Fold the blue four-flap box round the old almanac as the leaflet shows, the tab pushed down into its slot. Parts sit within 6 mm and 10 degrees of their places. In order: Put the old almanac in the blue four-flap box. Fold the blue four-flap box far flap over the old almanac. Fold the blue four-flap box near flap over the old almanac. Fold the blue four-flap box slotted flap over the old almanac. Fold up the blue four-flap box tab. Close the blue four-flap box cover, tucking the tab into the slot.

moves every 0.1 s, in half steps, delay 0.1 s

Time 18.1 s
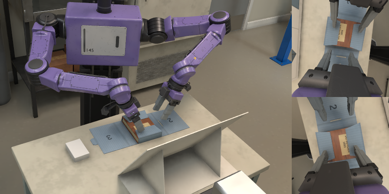C536 R514745539538591519545500411084e414700555 L542738551467593483455500589056e604670630

L625536582521498460500e515668584
L629544577522498456500
L626550575522498456500
L603558558520502462500
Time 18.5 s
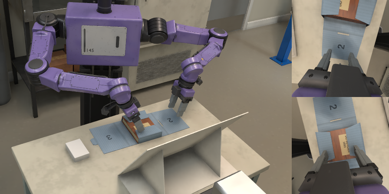C536 R514745539538591519545500411084e414700555 L561744563487599493455500589056e605694642

L572560539515506471500
L540548521
hold
hold
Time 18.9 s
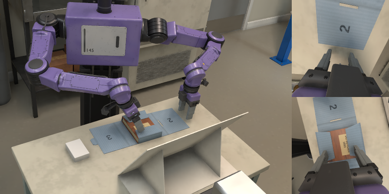C536 R514745539538591519545500411084e414700555 L570752568499600499457500590056e604698645

hold
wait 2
L497510495500502500500
L494518492
L491520489
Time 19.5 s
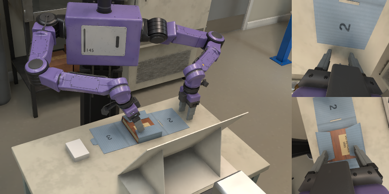C536 R514745539538591519545500411084e414700555 L570753568500600499458500591056e604697644

L488512490500502500500
L484508491
L481508489
L482506490496498502500
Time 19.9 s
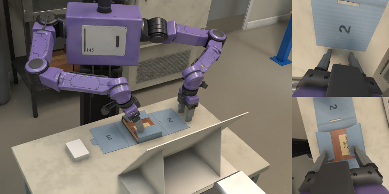C536 R514745539538591519545500411084e414700555 L569754567500600500459500591056e605692641

L488504492493498499500
L492502493490496499500
L492500493489494498500
L491500495490486499500
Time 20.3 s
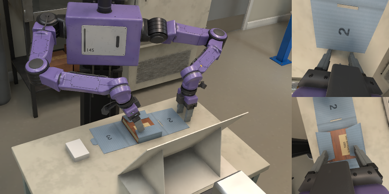C536 R514745539537591519545500411084e414700555 L568754567501600498459502591056e605693642

L490500496494478500500
L491496498497482503500
L491492498499490507500
L491486495499498513500
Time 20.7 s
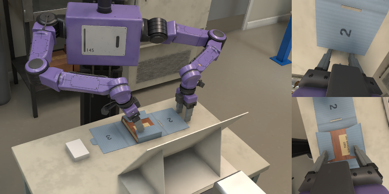C536 R514745539537591519545500411085e414700555 L567753566502600496452504588056e605695643

L491482495501502517500
L492478493499504520500
L490474494494504522500
L488466492489504525500
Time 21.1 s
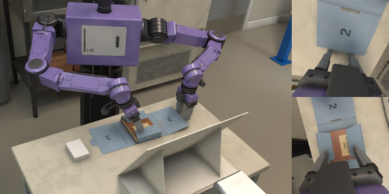C536 R514745539537591519545500411084e414700555 L566751566494600496453500588056e604697644

L487464494486502525500e481560534
L490470494489500522500
hold
hold
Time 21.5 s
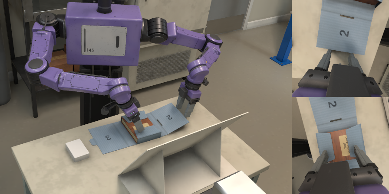C536 R514745539538591519545500411085e414700555 L565746565482598491454500589056e602704648

hold
hold
L485480493494500510500
L475460486489500522500
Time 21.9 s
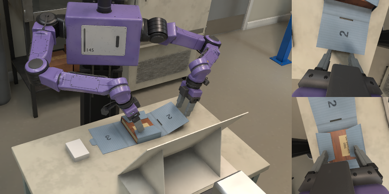C536 R514745539538591519545500411085e414700555 L565745565481598490454500589056e602705649

L466444481484500531500
L460442479482500532500
L454444476484498531500e500498500
L447448473486498525500e511470491
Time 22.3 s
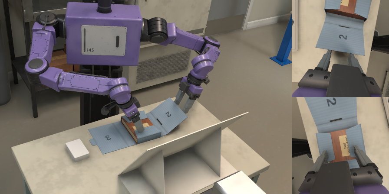C536 R514745539538591519545500411084e414700555 L560737562467593483454500589056e601708650

L435460465489500519500e520444477
L425474459493500515500
L419492456
L419504456498500506500
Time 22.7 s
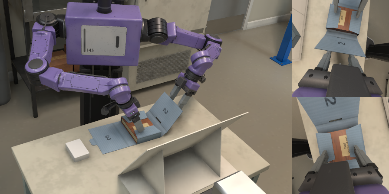C536 R514745539538591519545500411084e414700555 L550731557458588478454500589056e604697645

L422512459
L428518461
L434520464
L438520468e485406426
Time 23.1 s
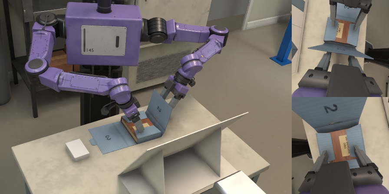C536 R514745539538591519545500411084e414700555 L538733551456587478454500589056e605679633

Re500512503 L439520466
L441518467
L456516475
L472508486
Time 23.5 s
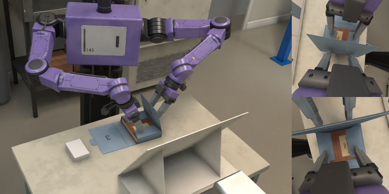C536 R514745539538591519545500411084e414701555 L529736546457587478454500589056e602667622

hold
hold
hold
hold
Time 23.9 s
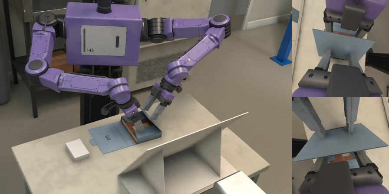C536 R514745539538591519545500411084e414701555 L527737545456587477454500589056e601666621

R498492499 L493508496
R493480496 L487516494
R476472488 L482526490
R454474476499502502494 L481530489
